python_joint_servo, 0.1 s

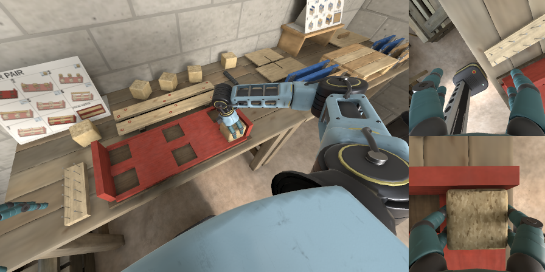R joints 70 62 -91 106 -118 90 48, 437 -352 43, -1 -34 -94, -100 0 1, 83, tips 19 -49 131, 19 50 132, -19 50 132, -19 -49 131. L joints 111 96 -112 130 -92 91 1, 339 364 159, 0 0 -100, 84 -54 0, 112, tips 19 66 131, 19 -66 131, -19 -66 131, -19 66 131. Torso joints 711. Base. Head -28 55. Camera 116 -34 588, 50 -27 -82, -47 -88 0
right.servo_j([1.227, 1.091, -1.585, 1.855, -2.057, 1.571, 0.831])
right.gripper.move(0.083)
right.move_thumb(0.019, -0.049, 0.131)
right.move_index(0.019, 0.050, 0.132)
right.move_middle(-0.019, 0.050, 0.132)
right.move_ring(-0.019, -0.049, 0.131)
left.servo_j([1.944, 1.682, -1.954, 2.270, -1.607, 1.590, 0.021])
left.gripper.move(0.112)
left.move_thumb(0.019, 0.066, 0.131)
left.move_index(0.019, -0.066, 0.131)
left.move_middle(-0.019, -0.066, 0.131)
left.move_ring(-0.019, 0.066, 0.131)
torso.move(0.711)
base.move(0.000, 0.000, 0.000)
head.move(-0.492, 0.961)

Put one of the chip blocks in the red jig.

right.servo_j([1.222, 1.088, -1.587, 1.850, -2.063, 1.564, 0.830])
right.gripper.move(0.070)
right.move_thumb(0.019, -0.046, 0.132)
right.move_index(0.019, 0.045, 0.132)
right.move_middle(-0.019, 0.045, 0.132)
right.move_ring(-0.019, -0.044, 0.132)
left.servo_j([1.944, 1.680, -1.955, 2.269, -1.607, 1.589, 0.021])
